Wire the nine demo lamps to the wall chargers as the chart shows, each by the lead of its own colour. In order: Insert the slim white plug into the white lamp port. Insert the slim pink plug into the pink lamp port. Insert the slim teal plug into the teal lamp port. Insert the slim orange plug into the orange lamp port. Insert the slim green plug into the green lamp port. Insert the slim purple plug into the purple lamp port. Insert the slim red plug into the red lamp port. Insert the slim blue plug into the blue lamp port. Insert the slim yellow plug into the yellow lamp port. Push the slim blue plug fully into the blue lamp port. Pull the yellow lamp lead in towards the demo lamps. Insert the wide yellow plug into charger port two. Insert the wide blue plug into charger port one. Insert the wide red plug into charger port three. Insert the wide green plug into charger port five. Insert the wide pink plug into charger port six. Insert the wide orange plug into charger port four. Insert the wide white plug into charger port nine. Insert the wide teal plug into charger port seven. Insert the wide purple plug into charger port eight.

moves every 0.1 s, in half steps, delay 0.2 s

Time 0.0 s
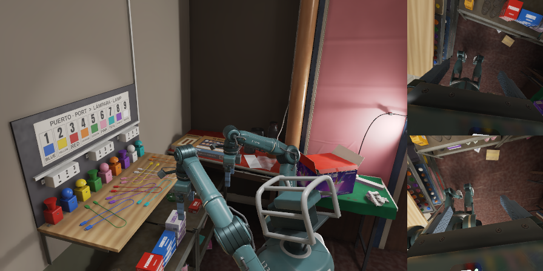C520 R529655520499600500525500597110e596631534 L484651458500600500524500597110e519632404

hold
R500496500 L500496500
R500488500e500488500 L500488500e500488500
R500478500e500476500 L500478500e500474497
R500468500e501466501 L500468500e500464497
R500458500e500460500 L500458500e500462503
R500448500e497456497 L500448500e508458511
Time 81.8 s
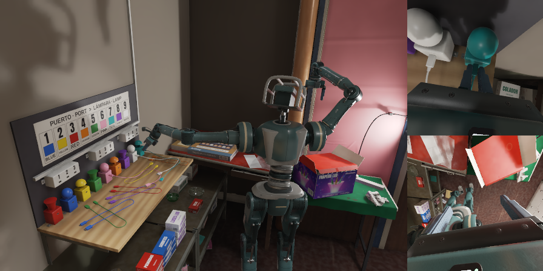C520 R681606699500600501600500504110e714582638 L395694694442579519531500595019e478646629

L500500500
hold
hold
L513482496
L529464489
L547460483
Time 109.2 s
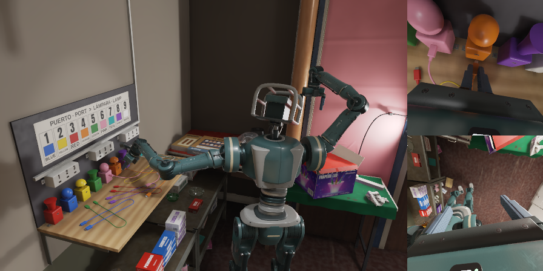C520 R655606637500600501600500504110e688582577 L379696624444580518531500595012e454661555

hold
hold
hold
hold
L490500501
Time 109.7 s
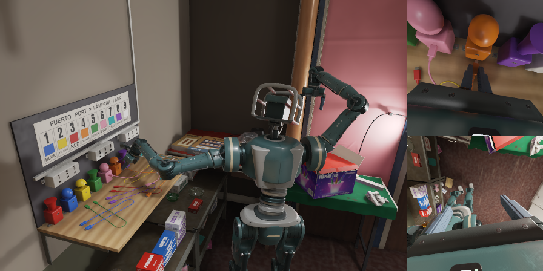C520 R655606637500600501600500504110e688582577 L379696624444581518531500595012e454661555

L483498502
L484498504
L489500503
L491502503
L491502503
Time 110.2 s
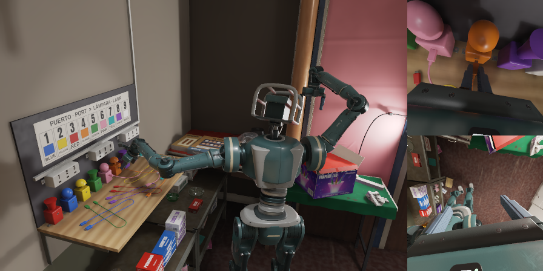C520 R655606637500600501600500504110e688582577 L376695625444581518531500595012e454659557

L491502503
L487504504
L483504505
L483504505
L481506507
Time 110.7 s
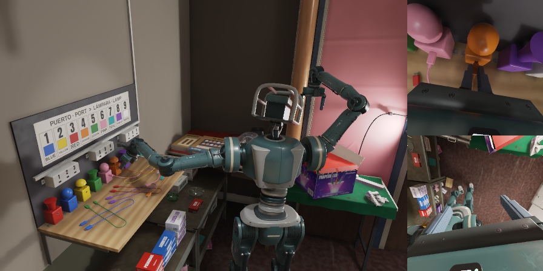C520 R656606636500600501600500504110e688582577 L374696625444581518531500595012e453658559

L483506505
hold
hold
hold
hold
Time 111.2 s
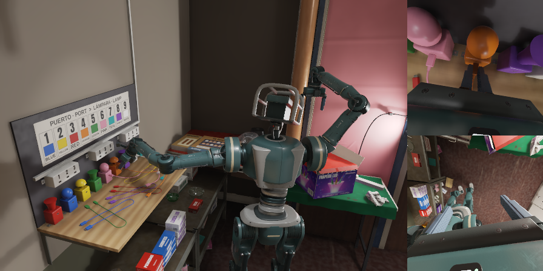C520 R656606636500600501600500504110e688582576 L373696625445582518531500595012e453656561

L494504503
L503502500
L504502499
hold
hold
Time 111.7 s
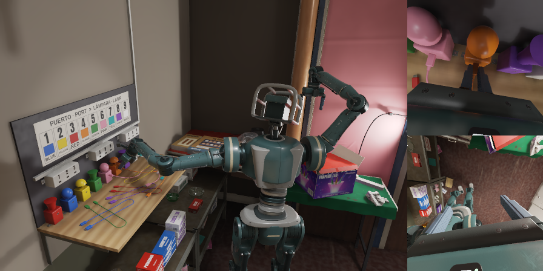C520 R655606637500600501600500504110e688582577 L373696625443580518531500595012e453657559

hold
L504502499500502500518
hold
hold
hold
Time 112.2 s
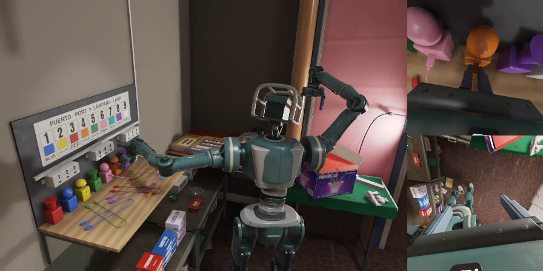C520 R655606637500600501600500504110e688582577 L374696625443580519532500595017e453658558

L500500500
hold
hold
L514480495
L524462482
L519464454497504500500e512536469
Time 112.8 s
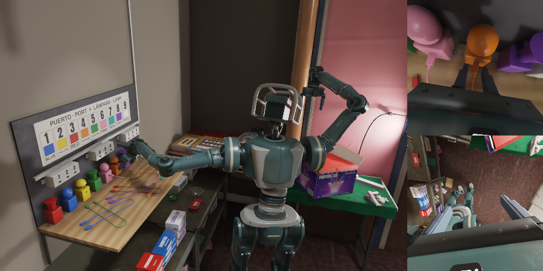C520 R655606637500600501600500504110e688582577 L374695625443580519532500595030e454658558

L503478428496508499500
L489494413494512500500
L482504406493514501500
L478506402493514501500
L475506402496512501500
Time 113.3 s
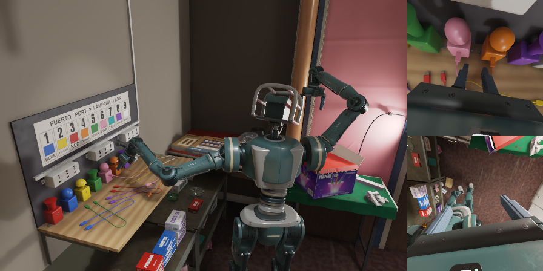C520 R655606637500600501600500504110e688583577 L376689609445581520539503592030e457666549

L475508402496512501500e519520468
L476510403493514501500e518516472
L476508403493514501500e515508475
L476508403494514503500
L476508403494514503500
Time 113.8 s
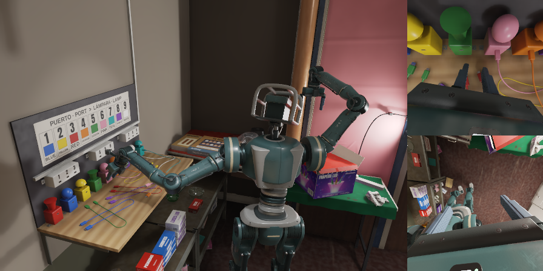C520 R655606637500600501600500504110e688583577 L370691582446581523550508586030e462671539

L476508403494512503500
L478506408496512504500
L479506415496512504500
L484506437494510503500
L489504460
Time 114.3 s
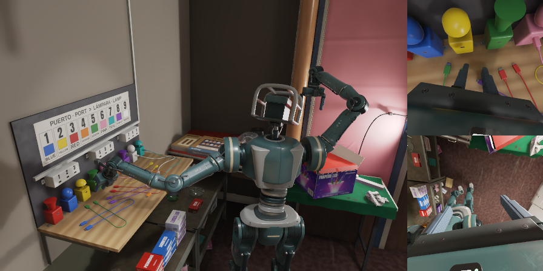C520 R655606637500600501600500504110e688583577 L364693556447581526560513579030e464669533

L493500481499502501500
hold
L500500500
hold
hold
hold
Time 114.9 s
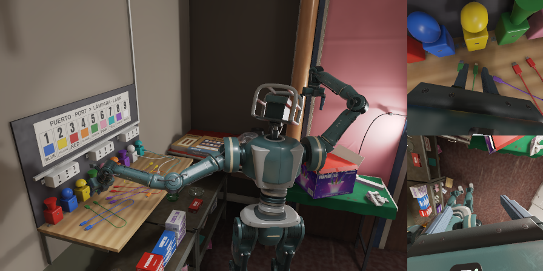C520 R655606637500600501600500504110e688583577 L362693548447581527563516576030e464667533

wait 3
L500512500506498494500
L500526500511496492500
L499534501516496490500
L499536501516496490500
L499536504510496493500
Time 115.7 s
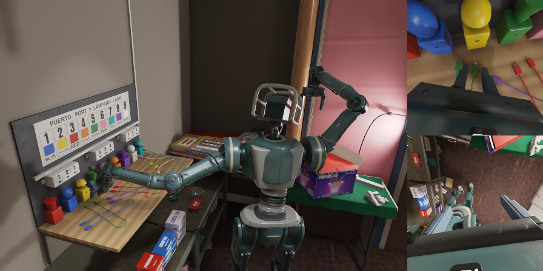C520 R655606637500600501600500504110e688583577 L362697548450581530562509578030e463667534

L497538503504498496500
L499526501
hold
hold
L501498499500500500470
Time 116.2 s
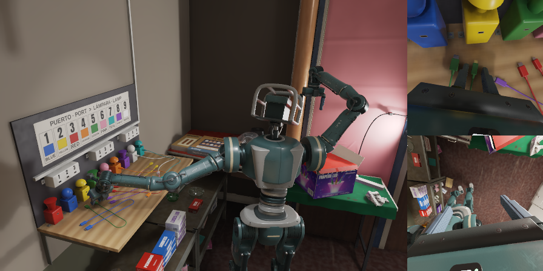C520 R655606637500600501600500504110e688583577 L362705549453581535560500580030e462668538

hold
hold
hold
hold
hold
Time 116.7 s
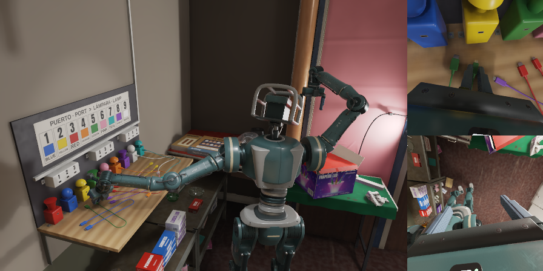C520 R655606637500600501600500504110e688583577 L362705549453581535560500580012e462668537

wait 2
L501472499
L506440494
L519418485
L533410471
L542408463
L545406460504500501500
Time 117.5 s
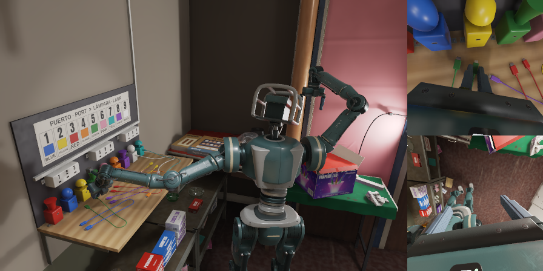C520 R655606637500600501600500504110e688583577 L364694547453581535560501580012e462665534

L543406461508500506500
L543404461511500512500
L539402465514502517500
L536398468515502519500
L533396471515500519500
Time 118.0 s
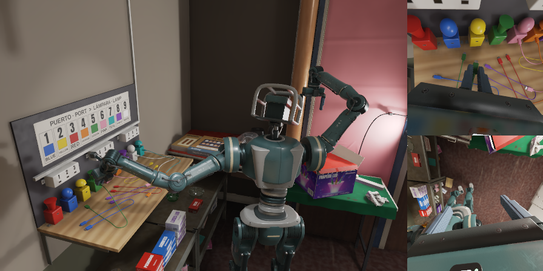C520 R655606637500600501600500504110e688583577 L375668537449577539560500580012e469661523

L530394471515496519500
L530394471514490520500
L530394471514484520500
L526392472515480522500
L519390474514476523500
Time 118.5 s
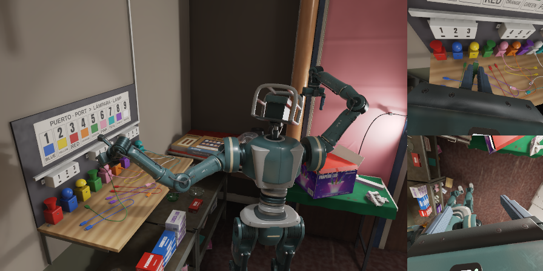C520 R655606637500600501600500504110e688583577 L384640529435561546558500582012e473657517

L515388475512474524500
L513384476512474524500e494476506
L513384476511474526500e487468510
L510386476509472527500e496466501
L510386476508472526500e504456496
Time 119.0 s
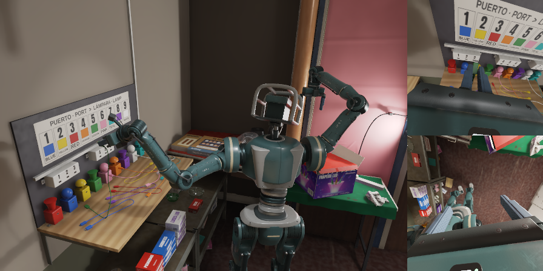C520 R655606637500600501600500504110e688583577 L390609521415540536539500592012e474651514

L508384476507474527500e507452496
L503384477505474526500
L498386477505476523500
L495386480502480517500
L495392477500486511500e509410524
